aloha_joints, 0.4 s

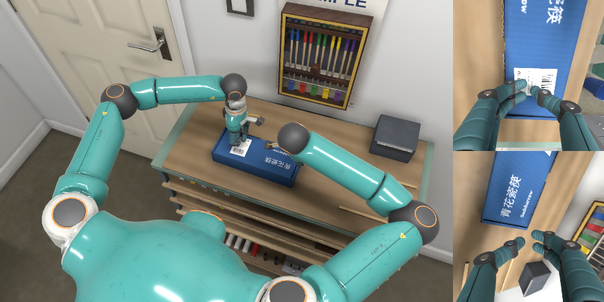R joints 79 54 -52 120 59 -95 53, 503 -128 991, 49 2 -87, 80 39 46, 10, tips 0 -14 146, 12 13 147, -12 14 146. L joints 98 40 -78 83 -86 85 -117, 512 66 928, -3 -1 -100, -100 0 3, 4, tips 0 11 145, 12 -10 147, -12 -10 147. Torso joints 466. Base. Camera -71 -234 1855, 48 29 -83, 39 -92 -9
[1.708, 0.704, -1.360, 1.444, -1.496, 1.489, -2.050, 0.03, 0.000, 0.011, 0.145, 0.012, -0.010, 0.147, -0.012, -0.010, 0.147, 1.378, 0.945, -0.912, 2.092, 1.030, -1.651, 0.918, 0.08, 0.000, -0.014, 0.146, 0.012, 0.013, 0.147, -0.012, 0.014, 0.146, 0.466, 0.000, 0.000, 0.000]

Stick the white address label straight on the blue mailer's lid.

[1.720, 0.744, -1.346, 1.540, -1.481, 1.505, -1.988, 0.03, 0.000, 0.011, 0.146, 0.012, -0.010, 0.147, -0.012, -0.009, 0.147, 1.379, 0.946, -0.912, 2.091, 1.030, -1.652, 0.917, 0.08, 0.000, -0.014, 0.145, 0.012, 0.013, 0.147, -0.012, 0.014, 0.146, 0.466, 0.000, 0.000, 0.000]
